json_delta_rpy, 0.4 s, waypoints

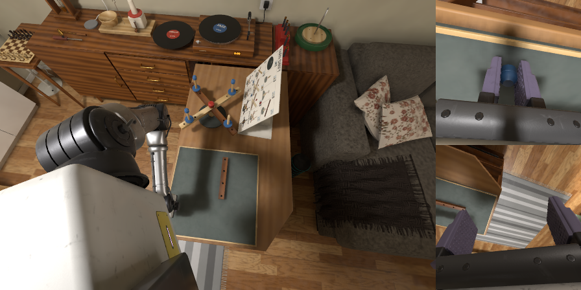R 546 -252 513, 0 0 -100, 0 -100 0, 94. L 7 181 32, 0 0 -100, 51 86 0, 21. Base. Head 66 68. Camera 183 52 907, 16 35 -93, 91 -41 0

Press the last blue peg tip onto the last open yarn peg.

{"right": {"position": {"x": 0.0, "y": 0.6, "z": -0.1}}, "left": {"position": {"x": 104.0, "y": 66.2, "z": 71.5}, "rotation": {"roll": 0.0, "pitch": 0.0, "yaw": 11.1}, "grip": 0.00}, "head": {"pan": -0.1, "tilt": 0.0}}
